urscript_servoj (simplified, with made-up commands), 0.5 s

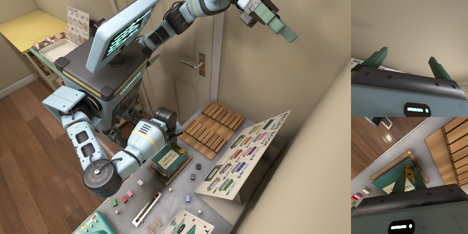R joints 117 35 -93 119 -93 88 -59, 418 -114 63, 0 0 -100, 60 80 0, 22. L joints 155 2 -92 30 113 -50 32, 734 3 587, 77 -54 -34, -32 -78 54, 110. Torso joints 376. Base. Camera 711 -472 811, -36 53 -77, 89 44 -12
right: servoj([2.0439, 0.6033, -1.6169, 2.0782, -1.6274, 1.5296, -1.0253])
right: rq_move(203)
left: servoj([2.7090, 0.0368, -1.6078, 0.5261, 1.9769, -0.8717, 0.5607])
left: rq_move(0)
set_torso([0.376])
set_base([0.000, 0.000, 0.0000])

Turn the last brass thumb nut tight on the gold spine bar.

right: servoj([2.0193, 0.6084, -1.5895, 2.0811, -1.6375, 1.5466, 0.1026])
right: rq_move(254)
left: servoj([2.7088, 0.0354, -1.6070, 0.5231, 1.9776, -0.8726, 0.5592])
